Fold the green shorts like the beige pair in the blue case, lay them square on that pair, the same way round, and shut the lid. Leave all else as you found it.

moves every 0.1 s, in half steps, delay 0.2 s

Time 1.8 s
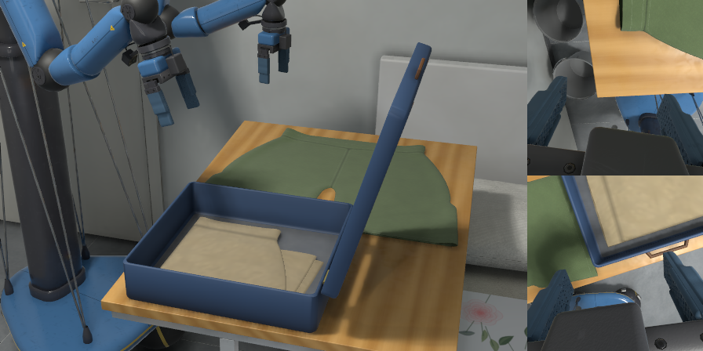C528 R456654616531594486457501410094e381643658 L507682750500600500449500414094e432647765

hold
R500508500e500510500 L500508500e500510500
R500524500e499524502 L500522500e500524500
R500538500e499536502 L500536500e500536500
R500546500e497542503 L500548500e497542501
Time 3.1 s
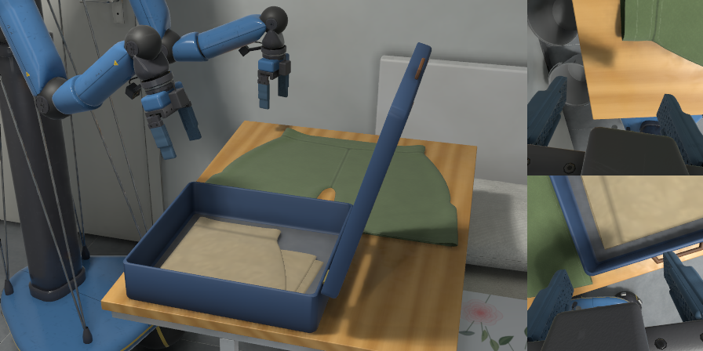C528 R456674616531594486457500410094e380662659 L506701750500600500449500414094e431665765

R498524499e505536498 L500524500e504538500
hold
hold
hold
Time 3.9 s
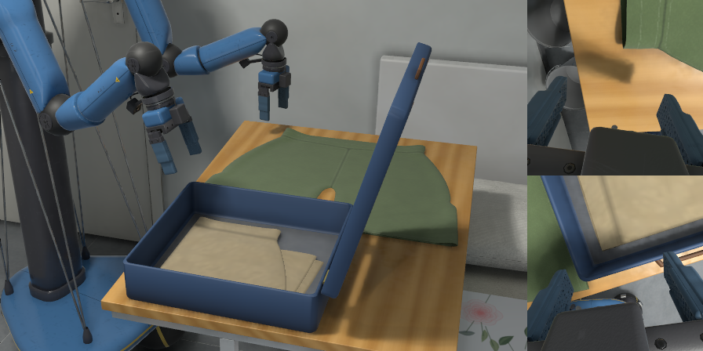C528 R456681616531594486457500410094e381671659 L507709750500600500449500414094e432674765

R502524584502496505500 L508504484500492500500
R501528588502496505468 L511504483500490500484
R500534585503494508500 L512506481500490500500
R501538575505494510470 L510506478500490500492
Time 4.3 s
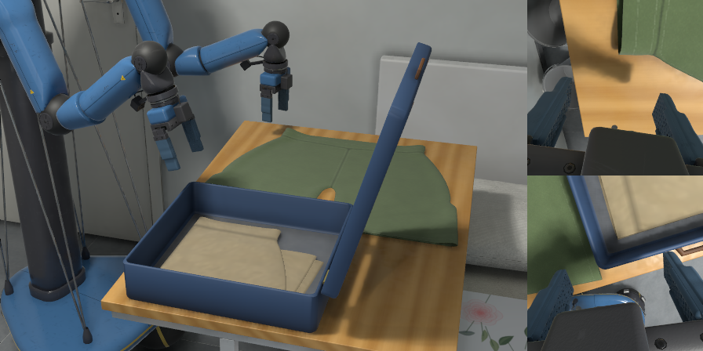C528 R457685628529595487459500409094e379672664 L508710748500600500452500412083e433674764

R502542556506496513500 L511506476500490500500
R502546539506496513500 L513506477500490500494
R502550524508496514500 L513506477498488499500
R499552513507498515500 L510506478498488499493
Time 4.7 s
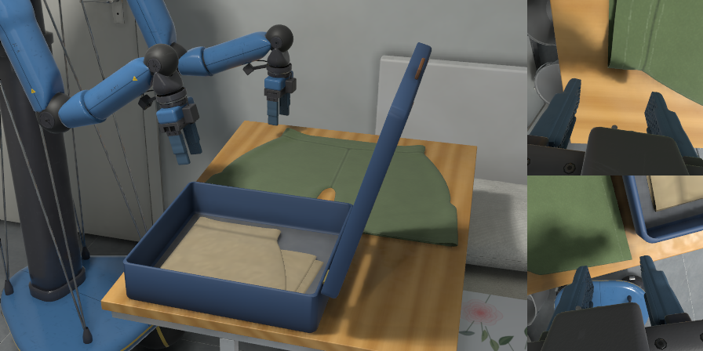C528 R457693644522597490462499407050e376674669 L510711743500600500459500409068e435673762

R500552506506498517500 L510504480500490500500
R500552506508498518500 L510504480500492500495
R500548504507498515500 L509504482500492500500
R500540500506500513500 L508504486500494500500
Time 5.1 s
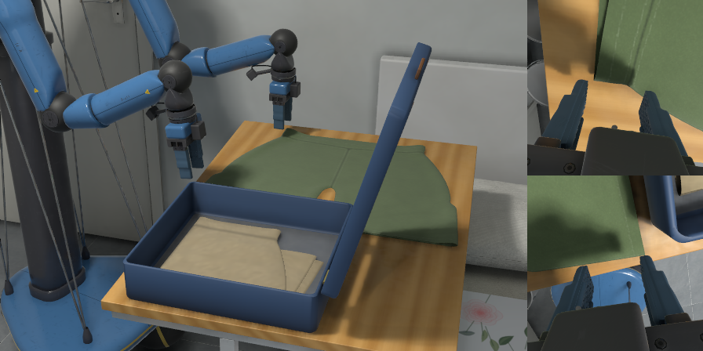C528 R457705648510599495464499407050e378673670 L513713739500600500467500406055e438671760

R498524499503500508500 L505502493500496500500
hold
hold
hold
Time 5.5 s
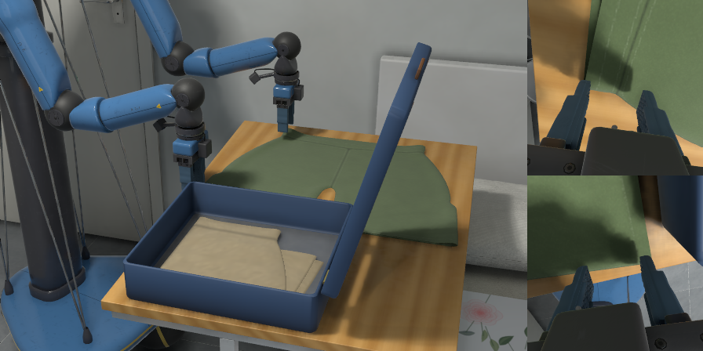C528 R457714648500600500465500406050e382672669 L515714736499600500472500404050e440671759

R476500512500492500500
R450502524500484500500
R432504532499480497500
R424502536499478497500
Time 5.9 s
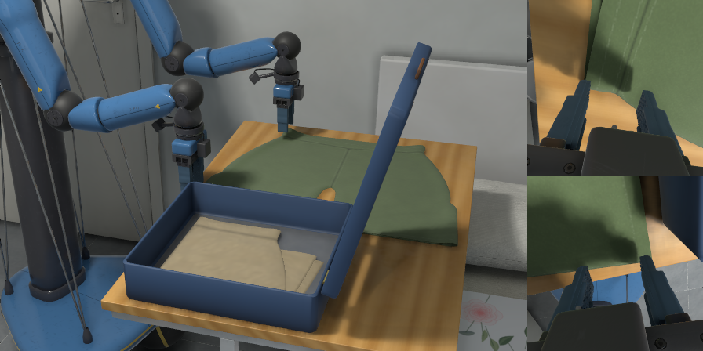C528 R455714649500600500467500406050e380673669 L515714736499600500472500404050e440671759

R420502536501478498500
R423504535501478498500
R432504532499480497500
R443502526500482500500
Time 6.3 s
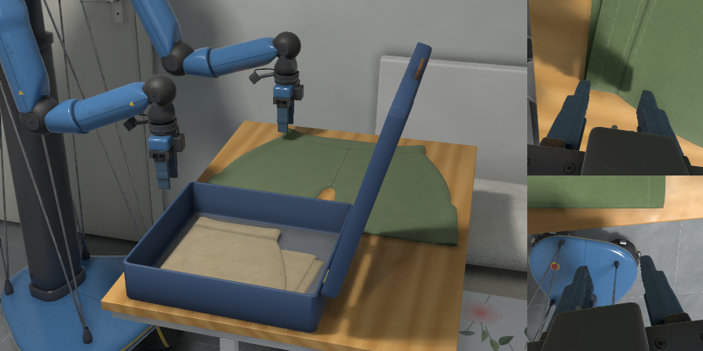C528 R439714656502600499483500401050e363677674 L514713736500600500472500404050e440671759

R466502515500490500500
hold
hold
hold
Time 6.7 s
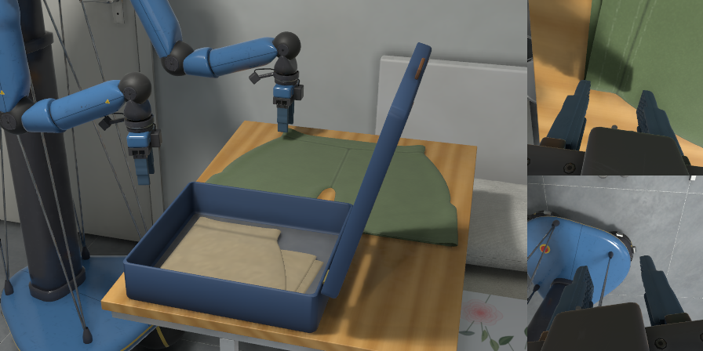C528 R427715662504600499495499400050e349678677 L514713736500600500472500404050e440671759

hold
hold
R529498485499508491500 L503500499497500490500
R560498471496516481500 L505500498496500483500
